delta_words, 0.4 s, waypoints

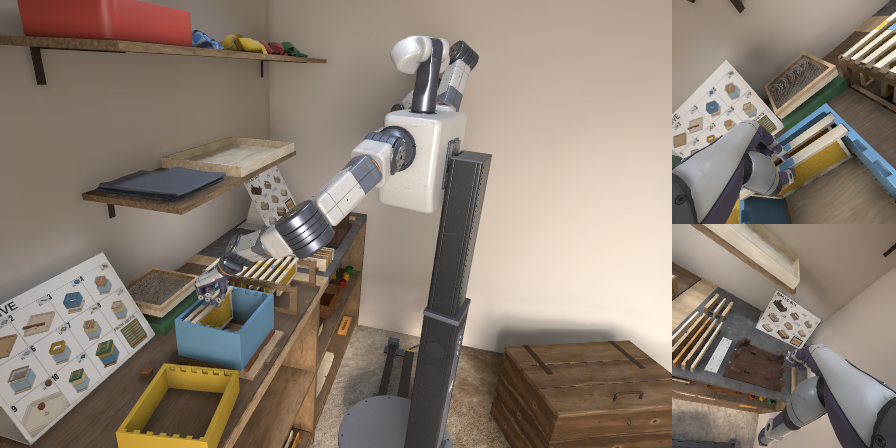R 188 373 1833, 0 100 0, -86 0 51, 96, tips 15 -12 123, 21 106 124, 4 106 125, -13 107 122, -28 104 102. L -330 674 1052, -1 100 0, 96 1 -27, 3, tips 15 -34 124, 16 -58 126, 7 -45 64, -10 -42 58, -22 -41 52. Base. Camera 835, 2 36 93, 100 -5 0

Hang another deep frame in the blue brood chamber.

R right 0 L right 0 open 6t500504500i499496500m500500500r500500500l501501501
